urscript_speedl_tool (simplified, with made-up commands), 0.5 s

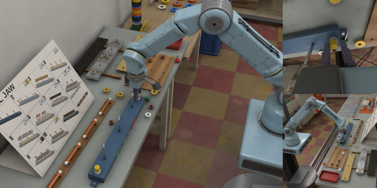R -23 945 1076, 0 100 0, 33 0 94, 24. Base. Camera 1003, 0 66 75, 100 0 0

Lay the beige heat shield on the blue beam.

speedl(in_tool([0.011, 0.029, -0.049, 0.00, 0.00, -0.23]), a=5)
rq_move(170)
set_base([0.000, 0.000, 0.000])
